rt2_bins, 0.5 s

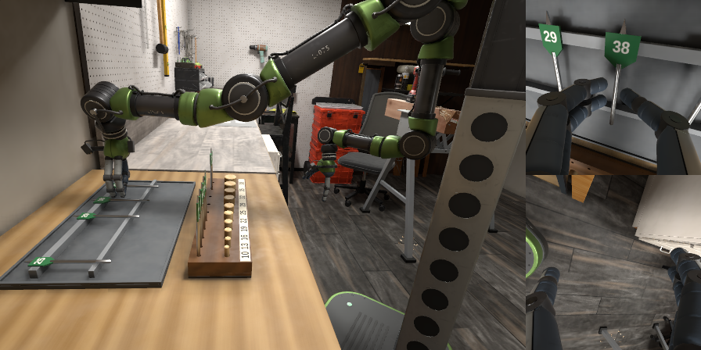R 416 -229 691, 37 -5 -93, 84 -41 36, 126, tips 0 -75 146, 12 74 147, -12 74 147. L 635 539 846, -21 16 -96, 63 -73 -26, 14, tips 0 17 145, 12 -15 146, -12 -15 147. Base. Camera -89 927 1177, 53 -78 -34, -81 -58 6

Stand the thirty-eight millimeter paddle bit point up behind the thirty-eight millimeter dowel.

0 128 128 128 128 128 128 0 128 128 128 128 128 128 128 128 128 127 129 115 128 128 126 225 128 128 128 128 128 128 128 128 128 128 128 128
